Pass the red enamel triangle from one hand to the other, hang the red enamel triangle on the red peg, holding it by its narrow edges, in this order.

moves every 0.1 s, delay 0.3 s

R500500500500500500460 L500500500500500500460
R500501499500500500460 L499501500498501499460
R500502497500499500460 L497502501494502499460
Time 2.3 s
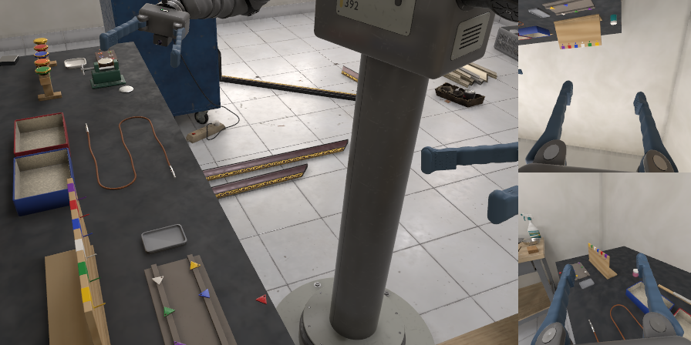C535 R444584476481507402403483517124e492597613 L554579364402507481517477404124e682591428

R500504494501499500500 L494504501489504497460
R500506493501498500500 L492507502484505496472
R500507491501498500460 L490508503481507495500
R500507490501498500460 L489509503479507495500
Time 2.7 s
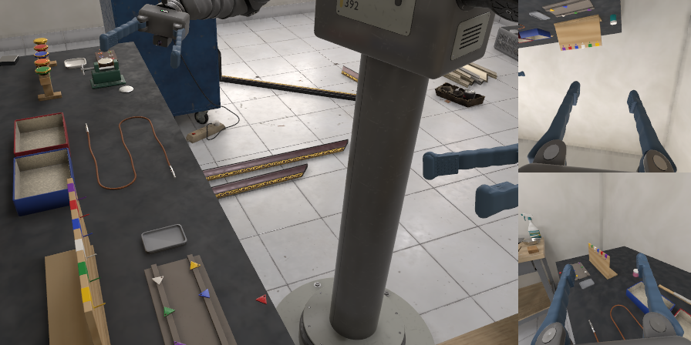C535 R444585475482507402403483517122e492597613 L553579364402507482516473405086e681591427

R500509488502498499460 L489509503478508495500
R500510487502497499468 L489509503478508495500
R500511485502497500500 L489509503478508495500
R501512484502497500500 L489509503478507494500
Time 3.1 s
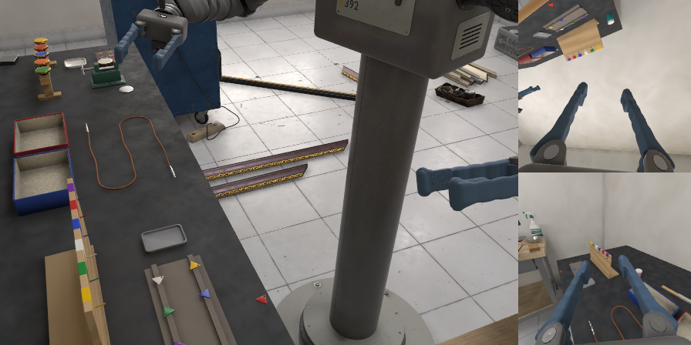C535 R444587472484508402403483514044e489597611 L550582365401509488507451413070e678595425

R501512483502497500500 L489509503478508495500
R502512482502496499500 L489509503478508495500
R503512481503496499500e488508483 L489509503478509496500
R505512481503496499500 L490509503478509496500
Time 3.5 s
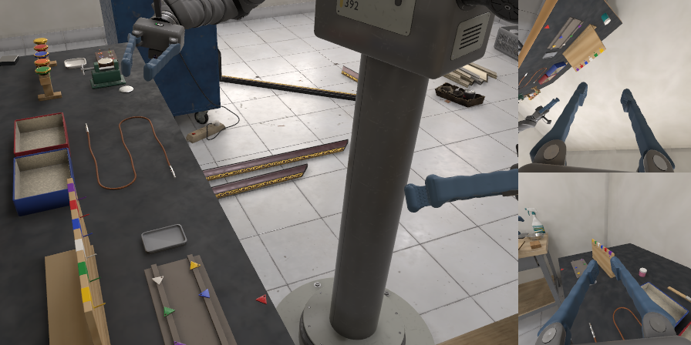C535 R444591467488511401402483510025e484598608 L546585366401513494496430429070e674599421

R506512482503496500500 L490509503478509497500
R507512482502496500500 L490509503478509497500
R509511482502496499500 L490509502478509497500
R511510482503496499500 L490509503478510497500
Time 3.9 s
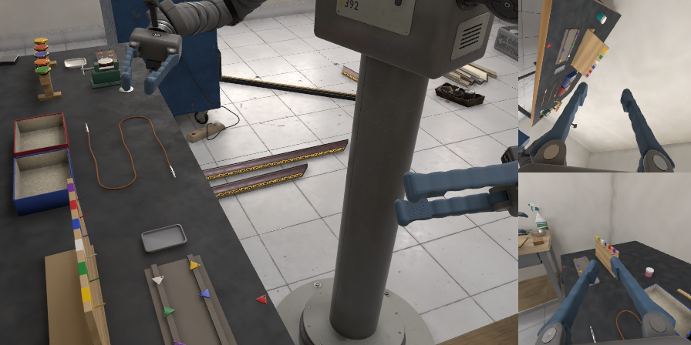C535 R445595461492513401402483505025e480601602 L542588367401516500486414451070e670601417

R512509483503495499500 L490509503478510497500
R513508483503495500500 L489509503478510497500
R514507483502496500500 L489508502478509498500e486506489
R514507483502496500500 L490509502479509498500e486506490
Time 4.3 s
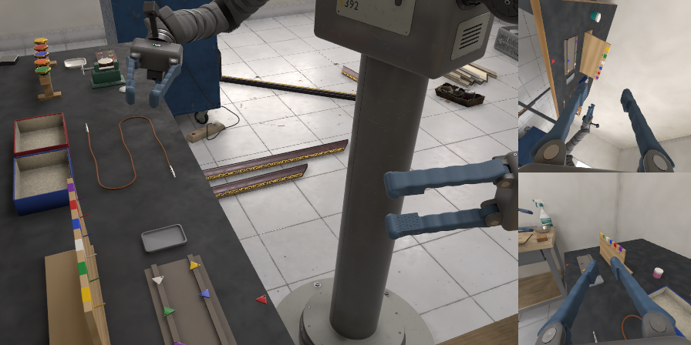C535 R448599454497516401401484500025e478603597 L539592368402521507478405477070e666604414

R515507484503496499500 L491509503479510498500
R515507484503496499500 L491509503479511498500
R516506485503496499500 L490508503478511499500
R516507485502496500500 L490508502479511499500
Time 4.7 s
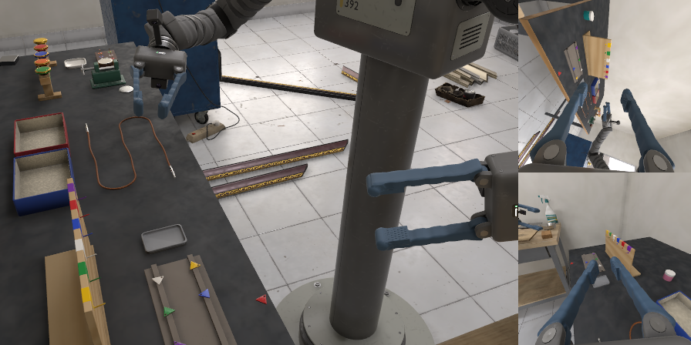C535 R453601448502519402401484495025e475606591 L535595369404525512475403505070e661605410

R516506485502496500500 L490509503479511499500
R517506486503495500500 L491509502479511499500
R517505486503495499500e498508483 L491508502479511499500
R518506486503496499500e499508483 L491508502479511499500
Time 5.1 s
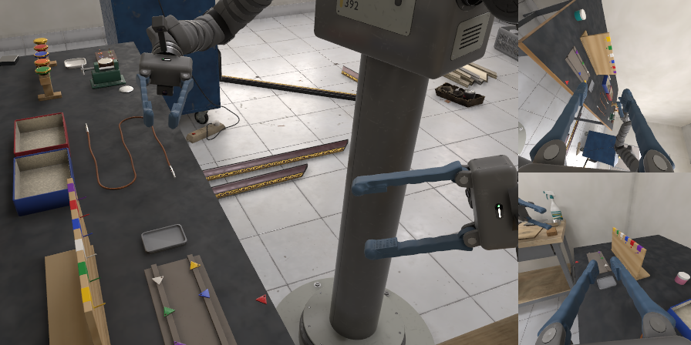C535 R459604443507522403402485490025e474608586 L532598370406530517476409533070e657606406

R518506486502496499500e499508483 L490508502479512499500
R518506486502496499500e498506484 L490509503479512499500
R516506485502495500500e497506483 L491509502479512500500
R516507485503495500500 L491508502479512500500
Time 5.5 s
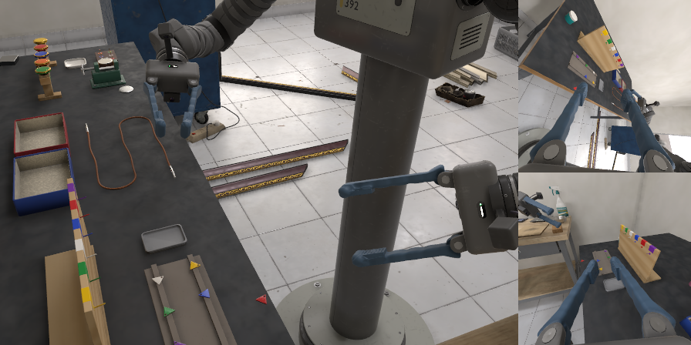C535 R464606438512525404402487484025e473611580 L528601371409536521482420558070e652607402

R515507484503496500500 L491508502480512500500
R514508484503496499500 L491508503480513500500e484502491
R513508484503496499500 L491508503480513500500e484502491
R512509483503495499500 L491509502480513500500e484502492
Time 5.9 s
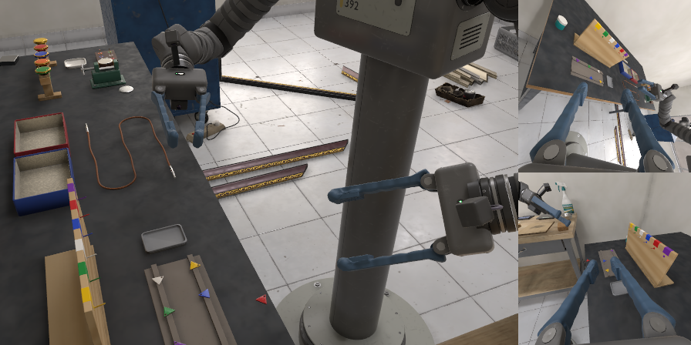C535 R470608433518527405403487478025e472613574 L525603372413542524492438578070e648607399

R512509483502495499500 L491508502480513500500e485501491
R511510483502496500500 L491508502480513500500
R512509483502496500500 L491508502480513500500
R511509483503496500500 L491508502480513500500
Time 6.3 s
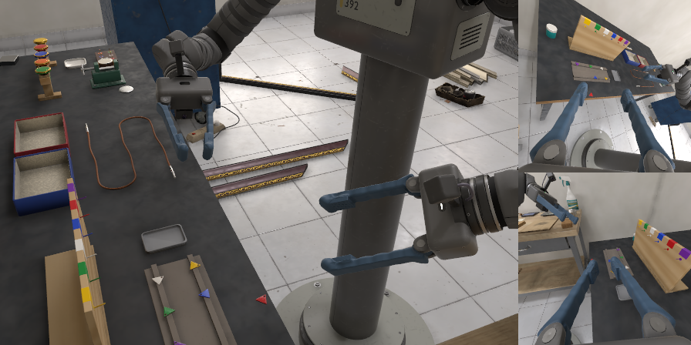C535 R475611427523530407404489473025e471615568 L522606372417548527505458591070e642608396

R511510482503496499500 L491509502480514500500
R511510483503496499500 L491508502480514500500
R512510483503496499500 L491508501480514500500
R511509483503495500500 L492508501480514500500
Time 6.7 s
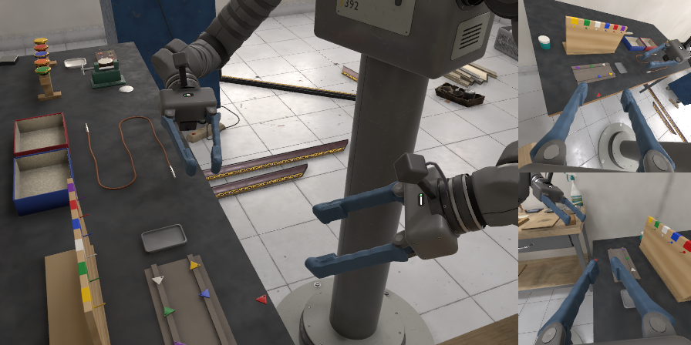C535 R479614421527533410406490468025e470616561 L519609373421555528520481596070e637608393

R511509483502495500500 L492508502481514500500e483501494
R511509483502496500500 L492508502481515499500e483502495
R512510483502496499500 L491508502482515499500
R511510482503496499500 L491507501481515499500
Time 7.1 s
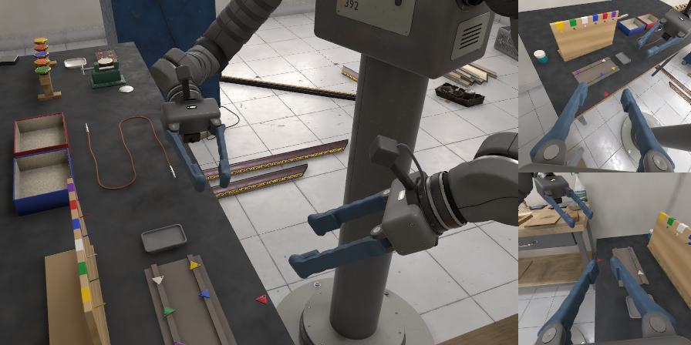C535 R482617415532535412408492463025e470617553 L516612374426561527537504593070e632608390

R511509482503496499500 L491508501481515499500
R511509483503496500500 L492508502481515500500
R511509483503496500500 L492508501481515500500
R511510483503496500500 L491508502482515500500
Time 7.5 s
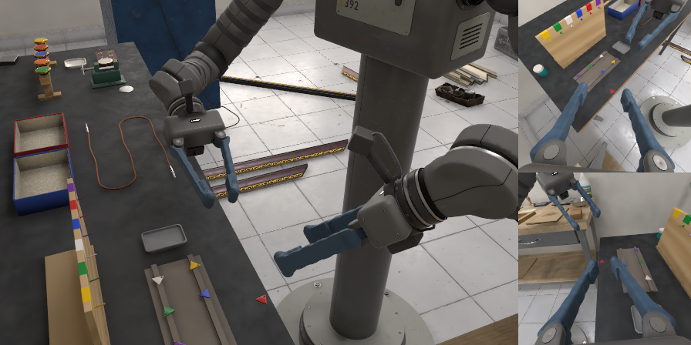C535 R486621409537537415410494458025e470617546 L513615374431568525553523582070e627608388

R511509483502496500500 L491507501482515499500
R511510483502495500500 L491508502482515498500e483502498
R511509483502496499500 L492508501482516498500
R510510483503496499500 L492508501482516498500
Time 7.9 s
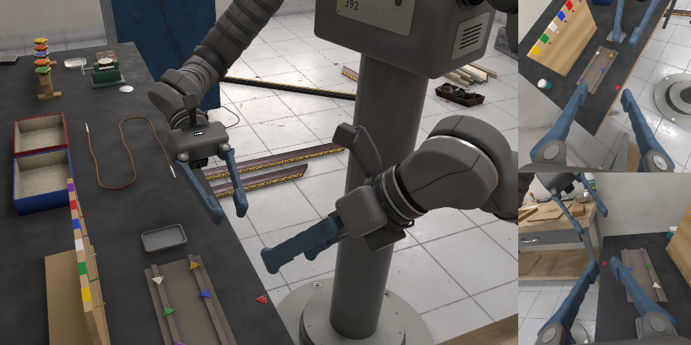C535 R490624403541540418412496453025e470617538 L510618375436573522567540563070e622608387

R511510483503496499500 L492508501482516498500
R511511483502496500500e507500478 L492507501482516497500
R510511485502497500500e508501481 L491507502483516497500
R509511487502498500500 L491507501483516497500
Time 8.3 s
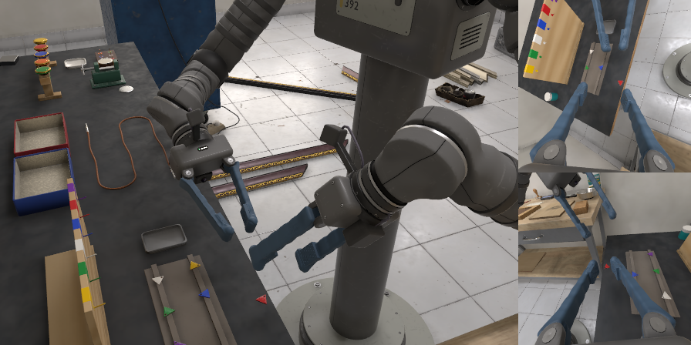C535 R494627397546542422414498449025e470616531 L507620375441579517577549540070e616609386

R507512489 L492508501483516497500
R506512491501499500500 L492508501483516497500
R505512493 L492508501482517497500e484503502
R504511494 L491507501482517497500
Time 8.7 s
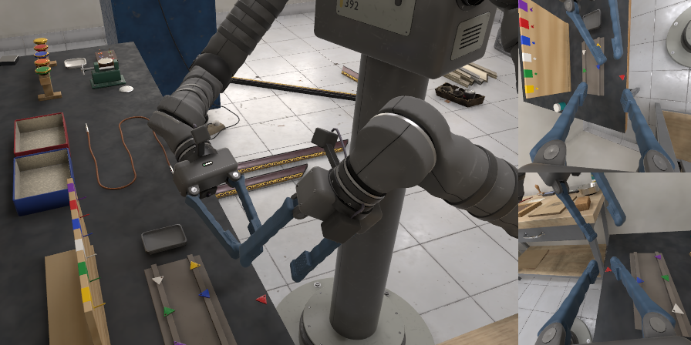C535 R497631392549543425416500445025e473616524 L504623376447584511584552513070e611608385

R503510496 L490513500484515497500
R502508496 L489522500487512498500
R502507497 L490529500491509498500
R501505497 L492528501e495515515
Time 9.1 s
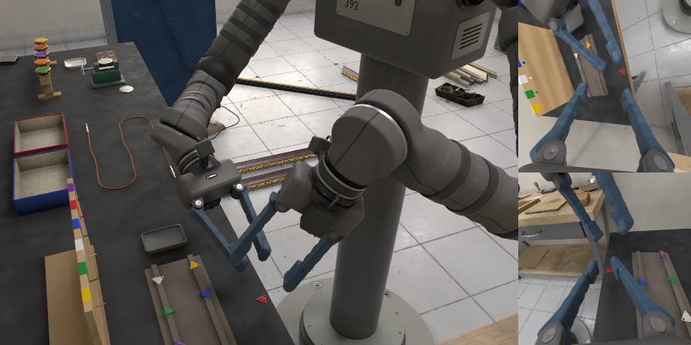C535 R499635389550544425417500445025e475617521 L501626376451587503586549485070e606609386

R501503498 L495520501
L498511500499500500500
R500501500
hold
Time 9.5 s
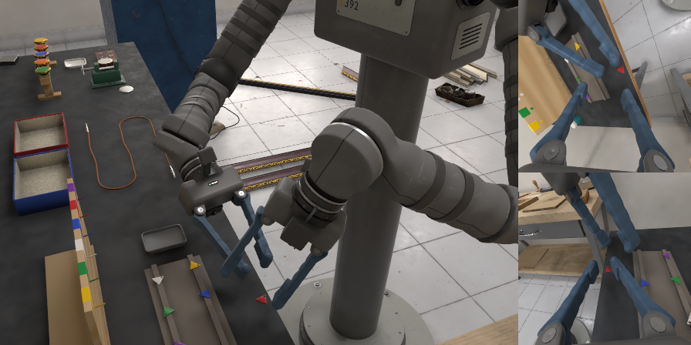C535 R500638388550544425417500445025e476617520 L498635376453588500585545472070e602612389

hold
hold
R502505496 L495506508
R503509493 L490513515
R505512491500499500500 L489518517
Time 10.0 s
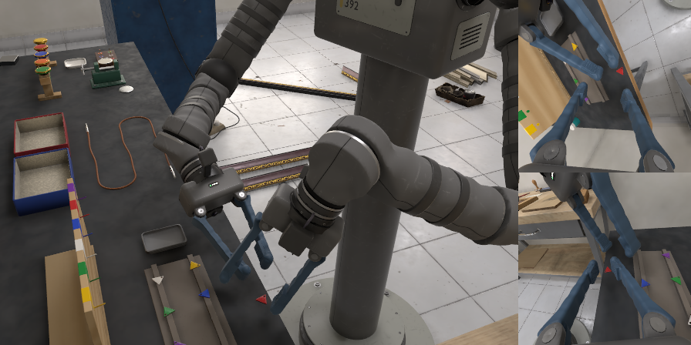C535 R500638388550544425417500445025e476617519 L497636376453588499585544471070e602614391

R504511492 L491518513
R503507494 L495514508
L498510504
R500501499 L499505502
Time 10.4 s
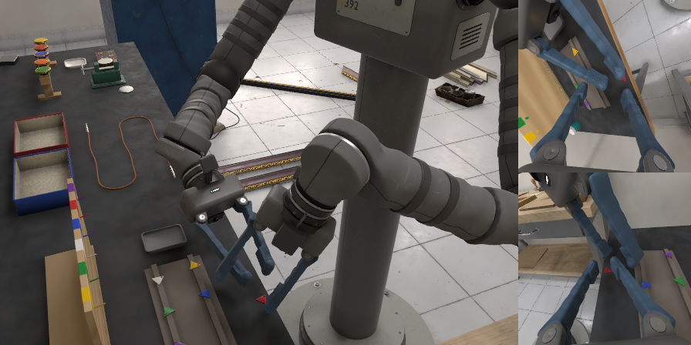C535 R500640386550544425417500444025e478618518 L495640380453588499585544472070e601616393

hold
hold
hold
hold
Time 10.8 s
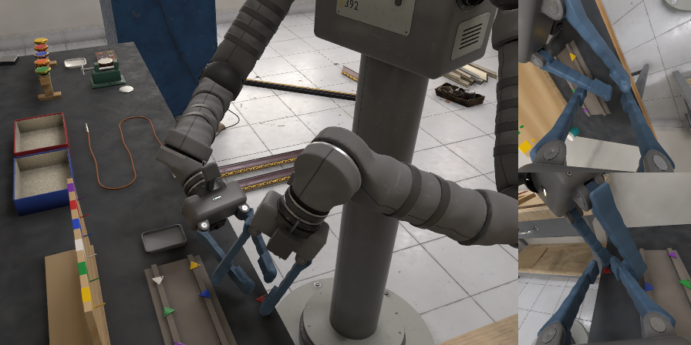C535 R501643385550544426417500444025e479618516 L494644382453588499585544472070e600618395

L500498500
L500496500
L499496501
L499497502
L499500502
L499502501e500504505
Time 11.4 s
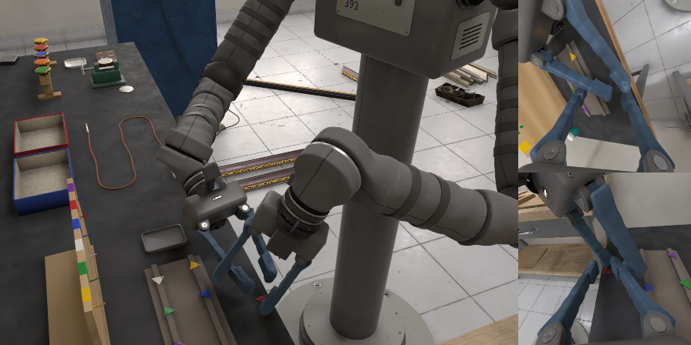C535 R501642385550544425417500444025e479618516 L494643382453588499585544472070e600617395

L500503501
L500504500
hold
hold
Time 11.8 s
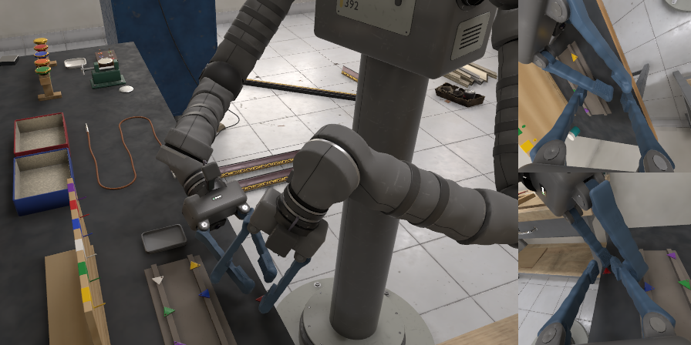C535 R501642385550544425417500444025e479618516 L493643382453588499585545472070e600618395

hold
hold
hold
L501502500
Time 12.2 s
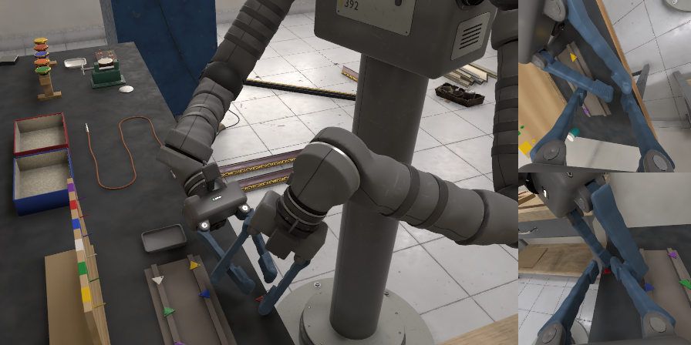C535 R501642385550544425417500444025e479618516 L493644382453588499585545472070e600618396

L501502499
L502502499499500500500
hold
L501502499
